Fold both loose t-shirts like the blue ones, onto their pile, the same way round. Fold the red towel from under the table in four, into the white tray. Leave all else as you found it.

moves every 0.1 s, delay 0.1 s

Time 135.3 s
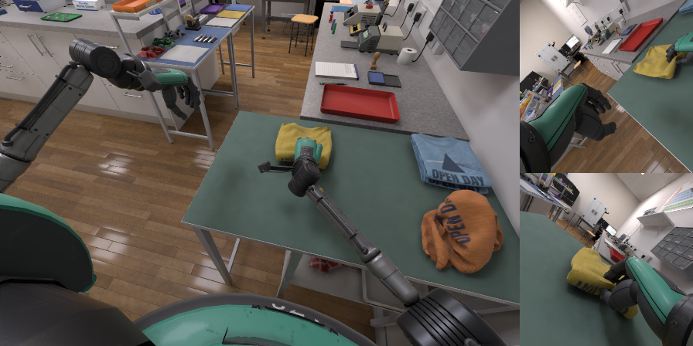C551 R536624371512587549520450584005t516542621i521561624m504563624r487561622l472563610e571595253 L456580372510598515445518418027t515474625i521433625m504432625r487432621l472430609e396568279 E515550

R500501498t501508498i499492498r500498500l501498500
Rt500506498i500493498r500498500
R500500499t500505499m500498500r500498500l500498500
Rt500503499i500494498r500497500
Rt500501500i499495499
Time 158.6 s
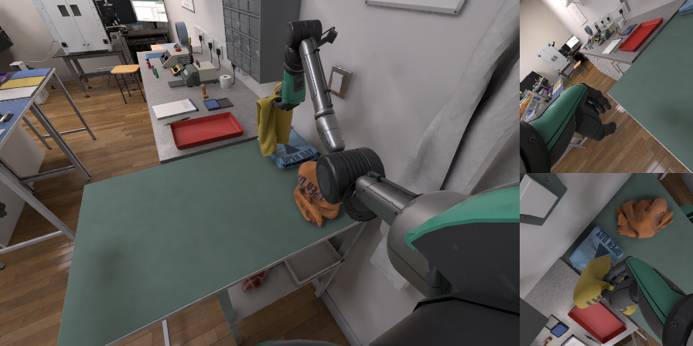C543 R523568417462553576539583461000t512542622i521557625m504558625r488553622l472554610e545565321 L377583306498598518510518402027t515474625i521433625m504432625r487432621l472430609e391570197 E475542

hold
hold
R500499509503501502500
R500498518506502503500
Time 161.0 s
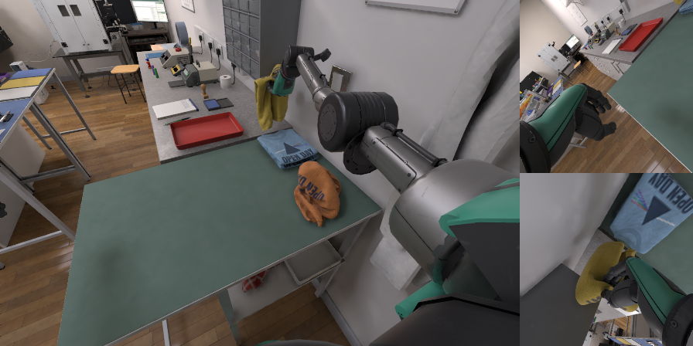C543 R521567454466509594513599495000t512541623i521556625m504558625r488552622l472553610e542541327 L377583306498598518510518402027t515474625i521433625m504432625r487432621l472430609e391570197 E475542

hold
hold
hold
hold
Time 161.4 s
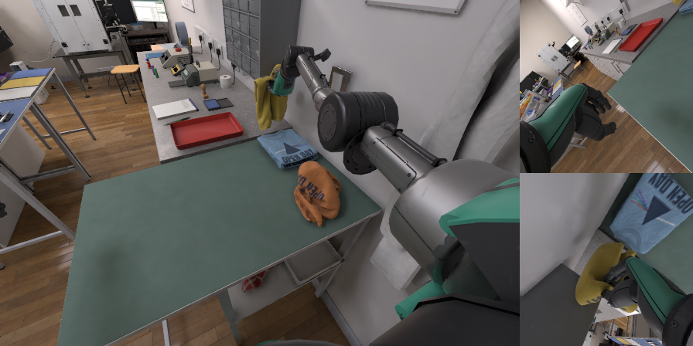C543 R521567454466509594513599495000t512541623i521556625m504558625r488552622l472553610e542541327 L377582306498598518510518402027t515474625i521433625m504432625r487432621l472430609e391570197 E475542

hold
hold
hold
hold
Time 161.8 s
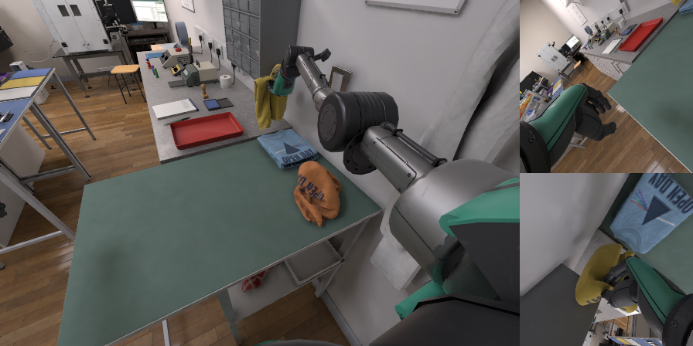C543 R521567454466509594513599495000t512541623i521556625m504558625r488552622l472553610e542541327 L377583306498598518510518402027t515474625i521433625m504432625r487432621l472430609e391570197 E475542

hold
hold
hold
hold
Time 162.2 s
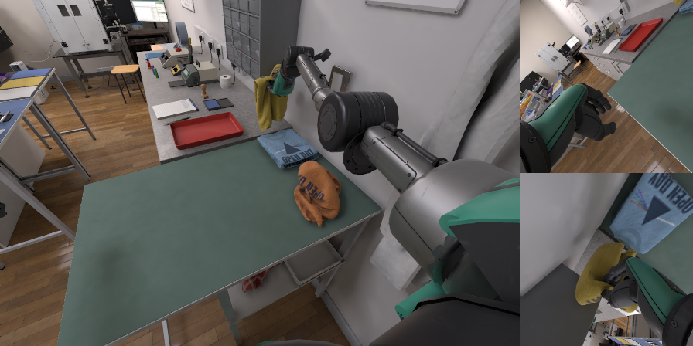C543 R521567454466509594513599495000t512541623i521556625m504558625r488552622l472553610e542541327 L377583306498598518510518402027t515474625i521433625m504432625r487432621l472430609e391570197 E475542

hold
hold
hold
hold
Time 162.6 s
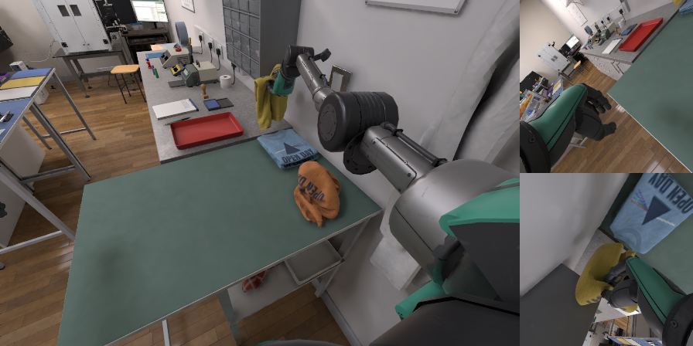C543 R521567454466509594513599495000t512541623i521556625m504558625r488552622l472553610e542541327 L377583306498598518510518402027t515474625i521433625m504432625r487432621l472430609e391570197 E475542

hold
hold
hold
hold
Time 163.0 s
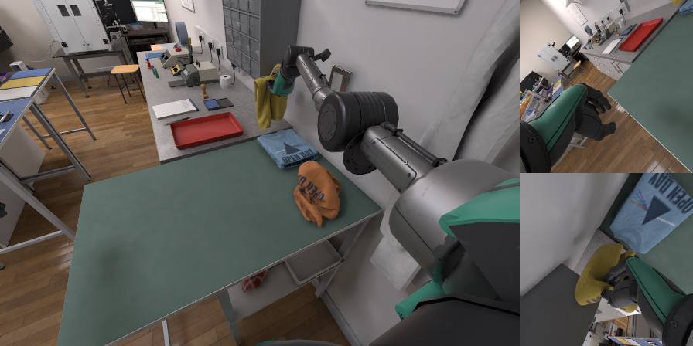C543 R521567454466509594513599495000t512541623i521556625m504558625r488552622l472553610e542541327 L377583306498598518510518402027t515474625i521433625m504432625r487432621l472430609e391570197 E475542

hold
hold
hold
hold
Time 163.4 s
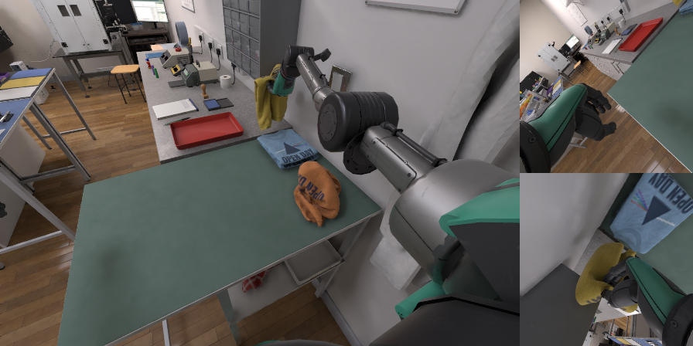C543 R521567454466509594513599495000t512541623i521556625m504558625r488552622l472553610e542541327 L377583306498598518510518402027t515474625i521433625m504432625r487432621l472430609e391570197 E475542

hold
hold
hold
hold
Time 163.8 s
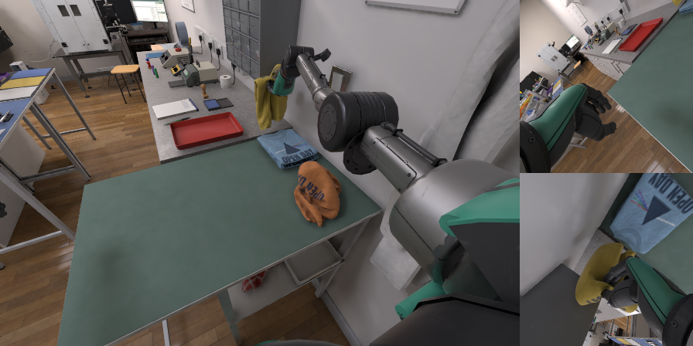C543 R521567454466509594513599495000t512541623i521556625m504558625r488552622l472553610e542541327 L377583306498598518510518402027t515474625i521433625m504432625r487432621l472430609e391570197 E475542

hold
hold
hold
hold
R501507500
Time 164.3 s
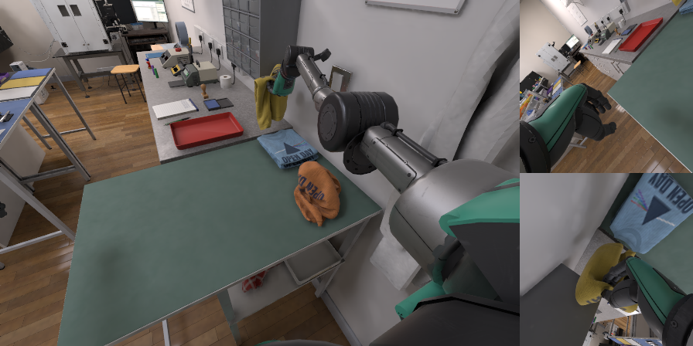C543 R521567454466509594513599495000t512541623i521556625m504558625r488552622l472553610e542541327 L377583306498598518510518402027t515474625i521433625m504432625r487432621l472430609e391570197 E475542

R502514500
R502518500500501501500
R502517501
R502517499500501501500
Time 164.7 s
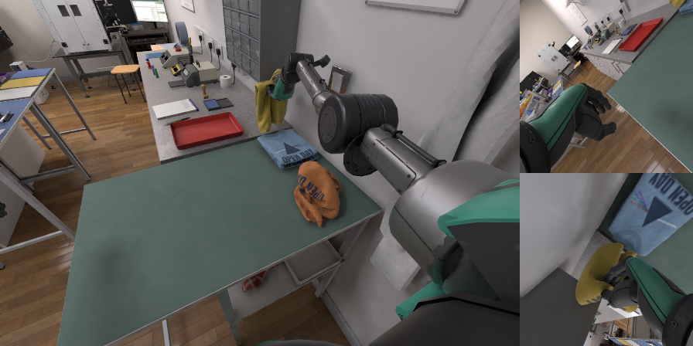C543 R521572455466509594512599495000t512541623i521556625m504558625r488552622l472553610e543542327 L377582306498598518510518402027t515474625i521433625m504432625r487432621l472430609e391570197 E475542

R502514498
R503512494498500500500
R506505489498500500500
R508504485498500500500
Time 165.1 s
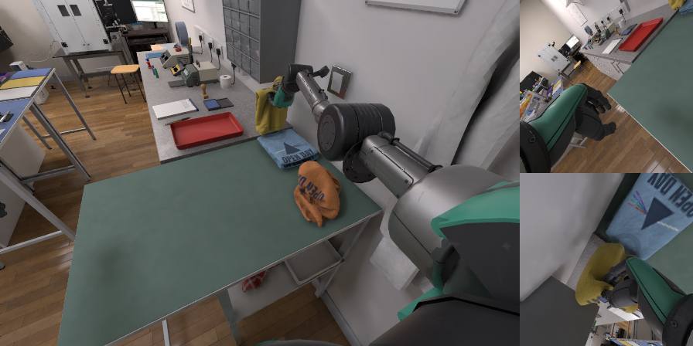C543 R522578454467510594512599494000t512541623i521556625m504558625r488551622l472553610e543547327 L377583306498598518510518402027t515474625i521433625m504432625r487432621l472430609e391570197 E475542

R508504484498500501500e500533489
R508503484498500501500
R508504484498501500500
R507504485497500499500
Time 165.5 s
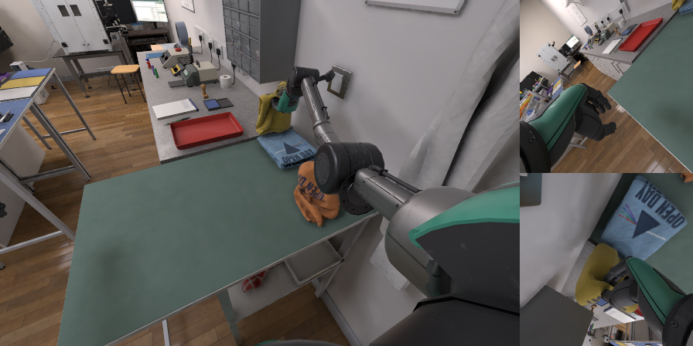C543 R526580447467513593511599490000t512542623i521556625m504558625r488551622l472553610e544563322 L377582306498598518510518402027t515474625i521433625m504432625r487432621l472430609e391570197 E475542

R506505486497500499500
R506506486498500499500
R506507486497500499500
R506506486497500499500
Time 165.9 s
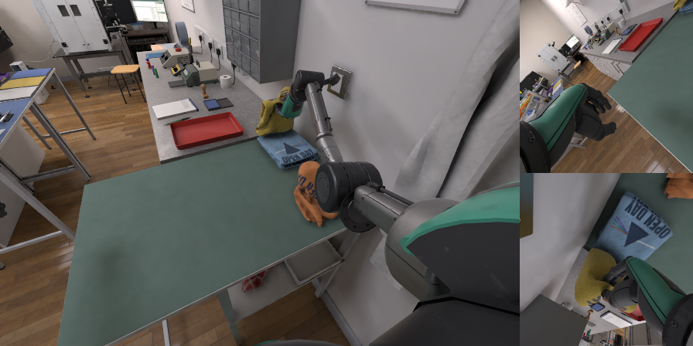C543 R529583439467518593513598486000t512542623i521556625m504558625r488551622l472553610e545572317 L377583306498598518510518402027t515474625i521433625m504432625r487432621l472430609e391570197 E475542

R506505486497500499500
R506507486497500499500
R506509487497500499500i499483493
R505510488497500499500
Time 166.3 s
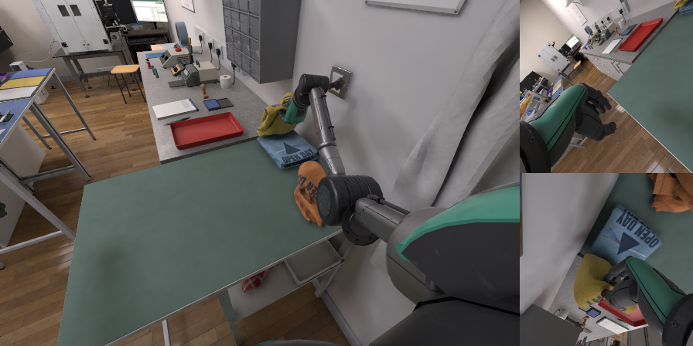C543 R532587433468523592514597481000t512542623i521556625m504558625r488551622l472553610e546577314 L377583306498598518510518402027t515474625i521433625m504432625r487432621l472430609e391571197 E475542

R505509489498500499500
R505510488498500499500m500490496
R504509488497500499500
R503505493
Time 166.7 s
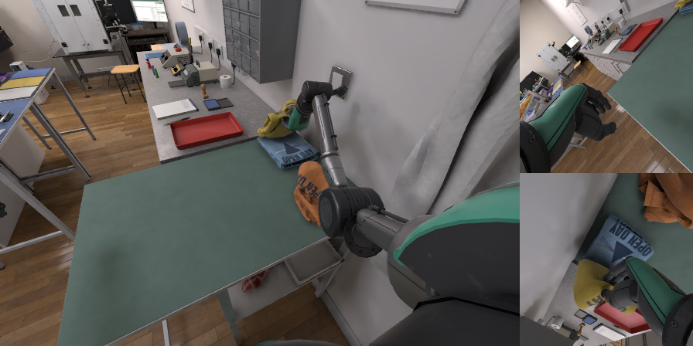C543 R534591429468526591516596478000t512542623i522556625m504558625r488551622l472553610e547581311 L377583306498598518510518402027t515474625i521433625m504432625r487432621l472430609e391570197 E475542

hold
R500500500
hold
hold
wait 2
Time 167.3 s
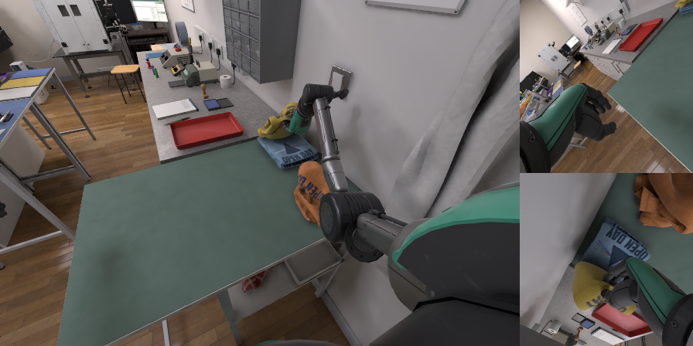C543 R535592427468528591516596476000t512541623i522556625m503557625r488551622l472553610e547582310 L377582306498598518510518402027t515474625i521433625m504432625r487432621l472430609e391570197 E475542

hold
R502504496498500500500
R504509491496499499500
R505511489496499498500
R505511489496499498500e507506496
R505511490496499499500
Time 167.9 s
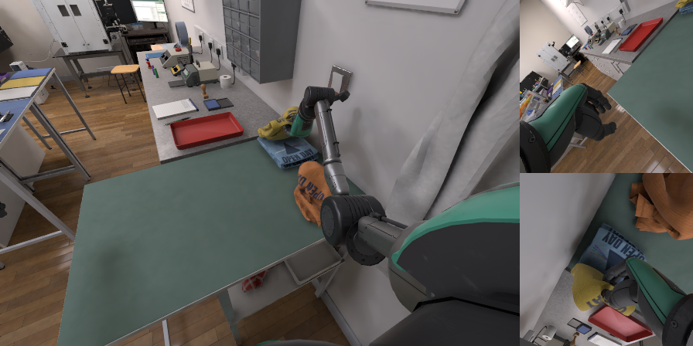C543 R536596424468532589518594472000t512542623i522556625m503557625r488551622l472553610e548583309 L377583306498598518510518402027t515474625i521433625m504432625r487432621l472430609e391570197 E475542

R505511490496499499500
R505511490495499498500
R505511490495499498500
R504511491495499498500
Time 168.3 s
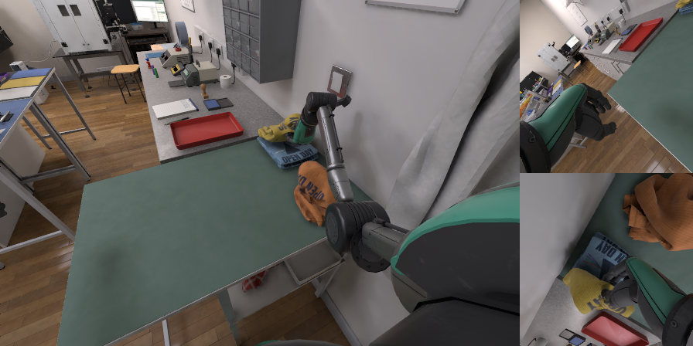C543 R538601419467539586520592467000t512542623i522556625m503557625r488551622l472553610e550585307 L377582306498598518510518402027t515474625i521433625m504432625r487432621l472430609e391570197 E475542

R503512491495498498500
R503512492495498498500
R503512492495499498500
R503512492495499498500
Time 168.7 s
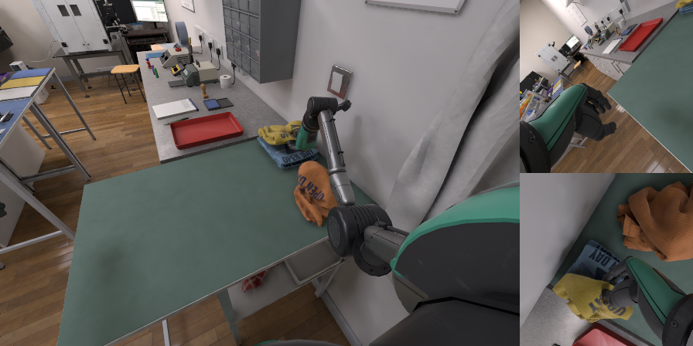C543 R539606415466546582524589460000t512542623i522556626m503557626r488551622l472553610e551587306 L377582306498598518510518402027t515474625i521433625m504432625r487432621l472430609e391570197 E475542

R503512492495498498500
R502511494495498498500
R501509496496499498500
R501508497496499499500
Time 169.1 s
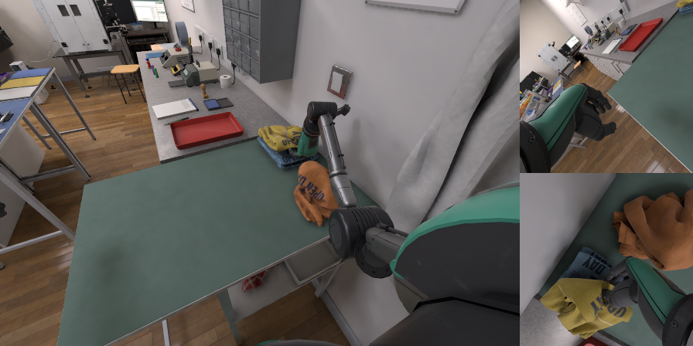C543 R541613412466554577528584454000t512542623i522556626m503558626r488551622l472553610e552587305 L377582306498598518510518402027t515474625i521433625m504432625r487432621l472430609e391570197 E475542

R501508497496499499500
R501505498
R501502499499500499500
hold
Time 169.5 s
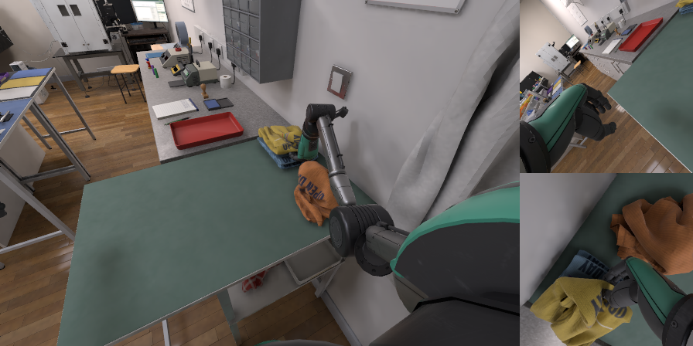C543 R541615411466557575530582451000t512542623i522556626m503558626r488551622l472553610e552587306 L377582306498598518510518402027t515474625i521433625m504432625r487432621l472430609e391570197 E475542

R500499500
hold
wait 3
R499499501t506526488
R499499502t505517493i499488495m501493497r500502499l500502500
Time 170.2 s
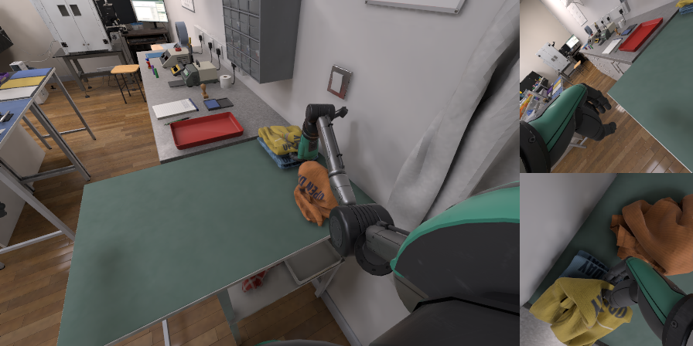C543 R541616411467558575530582451000t512542623i522556626m503558626r488551622l472553610e552586306 L377582306498598518510518402027t515474625i521433625m504432625r487432621l472430609e391570197 E475542

R498498502t503498500i499501499m501502499r500510500l499510500
R498497503t503494502i499501500m501500500r500507500l500504499
R498497503t503487502i499507500m500506500r500510500l500506499
R499497501t502491501i500504500m500502500r500502500l501504500
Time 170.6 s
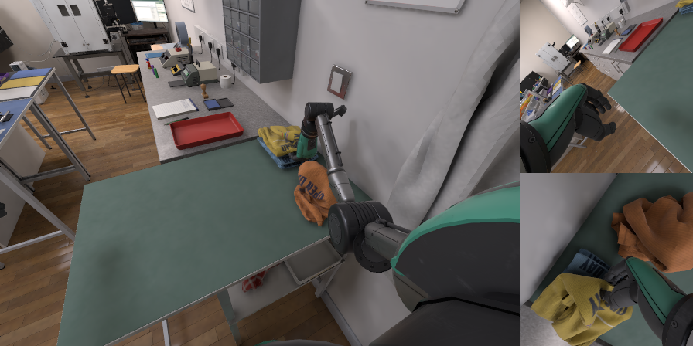C543 R540615412466558575530582451006t514537624i521558626m504559625r488559622l472559609e552585307 L377582306498598518510518402027t515474625i521433625m504432625r487432621l472430609e391570197 E475542

R502497495498499498500t501490500i500507500m500507500r500507500l500508500
R505496489496498495500t500490500i500510500m500510500r500509500l501511500
R507495488496498495500i500509500m500510500l500510500
R506495489496498496500r500507500l500508500
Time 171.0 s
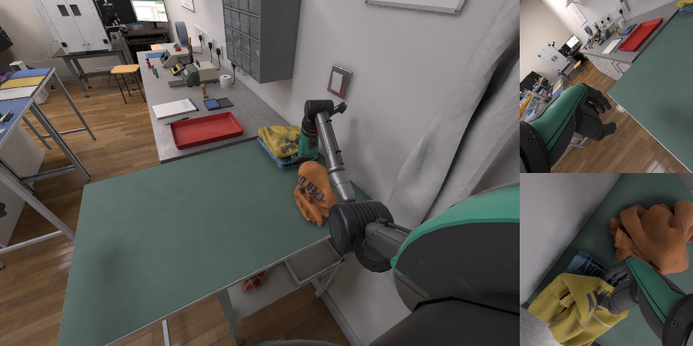C543 R542613409468562571535578448032t515523625i521570625m504570625r488569622l473571609e552586307 L377582306498598518510518402027t515474625i521433625m504432625r487432621l472430609e391570197 E475542

R505495490496498496500
R505493491497498496500
R501488494499497497500
R497482497500496497500e504497503
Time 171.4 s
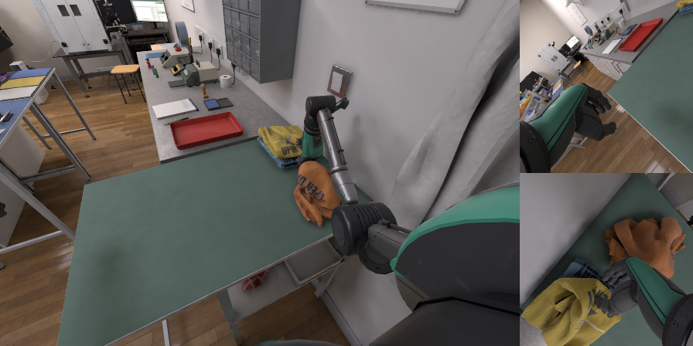C543 R544611405469567568541574446036t515521625i521572625m504572625r488573622l472575609e553586306 L377582306498598518510518402027t515474625i521433625m504432625r487432621l472430609e391570197 E475542

R496478498501496497500
R496478499502496497500
R496478499502495497500
R495479499501495497500
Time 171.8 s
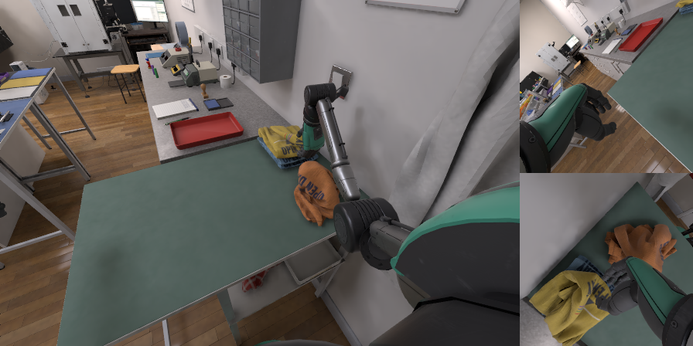C543 R542601404468567567549572451036t515521625i521572625m504572625r488573622l472575609e555584308 L377582306498598518510518402027t515474625i521433625m504432625r487432621l472430609e391570197 E475542

R493481499501496497500
R492483498501497497500
R491484498502497497500
R490484498502497497500
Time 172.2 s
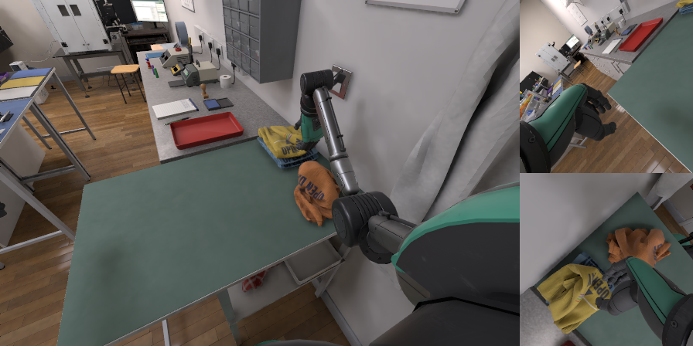C543 R539594403467567566554571455036t515521625i521572625m504572625r488573622l472575609e554583310 L377582306498598518510518402027t515474625i521433625m504432625r487432621l472430609e391570197 E475542

R490484498502496497500
R491483498502496497500
R491484498501497497500
R491484498501497497500
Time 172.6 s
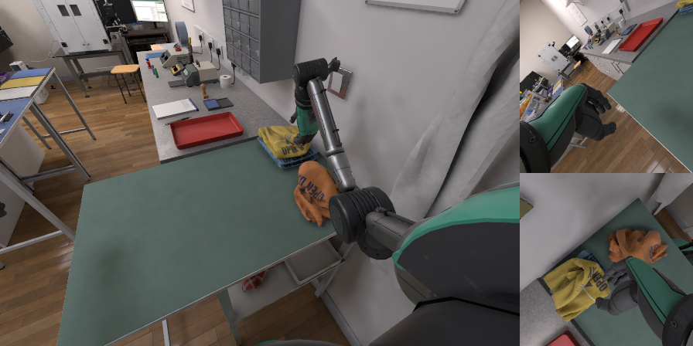C543 R535586402467567567560569460036t515521625i521572625m504572625r488573622l472575609e552581311 L377582306498598518510518402027t515474625i521433625m504432625r487432621l472430609e391570197 E475542

R491484498502497496500
R492485498502497497500
R495491499501498498500
Re503498502
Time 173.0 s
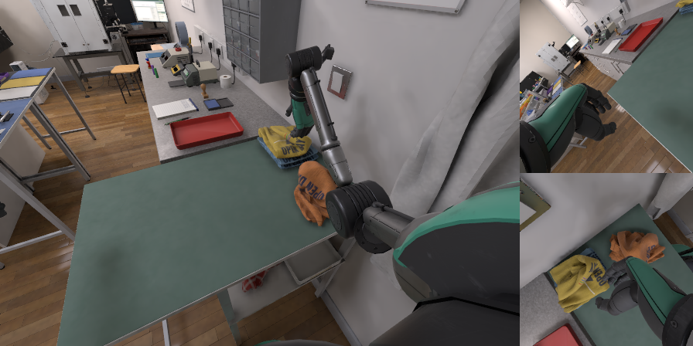C543 R531580401467567567564567464036t515521625i521572625m504572625r488573622l472575609e551579313 L377582306498598518510518402027t515474625i521433625m504432625r487432621l472430609e391570197 E475542

hold
hold
R496497504500493497500
R492495507501487494500
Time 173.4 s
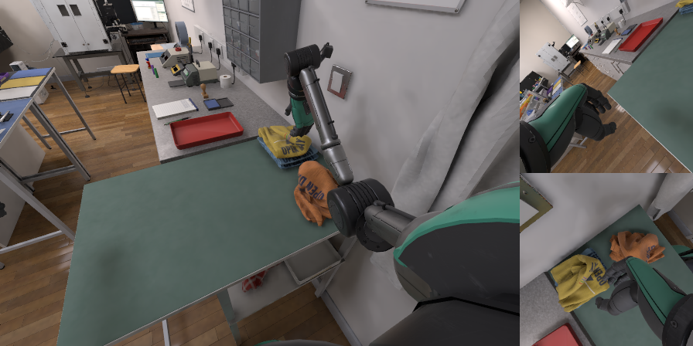C543 R530579402466568565568566467036t515521625i521572625m504572625r488573622l472575609e552578314 L377582306498598518510518402027t515474625i521433625m504432625r487432621l472430609e391570197 E475542

R491494509501485492500
R491494509501485492500
R491495509501484492500
R492495509501484492500
